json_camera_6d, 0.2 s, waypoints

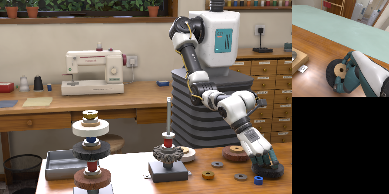R 396 223 1227, 39 86 33, 25 25 -94, 26, tips 16 19 107, 16 76 108, 6 45 63, -10 43 56, -22 41 51. Base. Camera 551, 0 -97 -25
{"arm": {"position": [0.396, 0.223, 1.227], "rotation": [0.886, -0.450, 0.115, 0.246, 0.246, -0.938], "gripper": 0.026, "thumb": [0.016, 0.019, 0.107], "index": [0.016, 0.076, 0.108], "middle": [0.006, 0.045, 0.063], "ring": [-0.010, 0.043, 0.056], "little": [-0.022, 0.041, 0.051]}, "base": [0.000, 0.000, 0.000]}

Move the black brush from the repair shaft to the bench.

{"arm": {"position": [0.396, 0.223, 1.227], "rotation": [0.886, -0.449, 0.115, 0.246, 0.246, -0.938], "gripper": 0.031, "thumb": [0.016, 0.015, 0.109], "index": [0.015, 0.079, 0.109], "middle": [0.006, 0.045, 0.062], "ring": [-0.011, 0.043, 0.056], "little": [-0.021, 0.041, 0.052]}, "base": [0.000, 0.000, 0.000]}
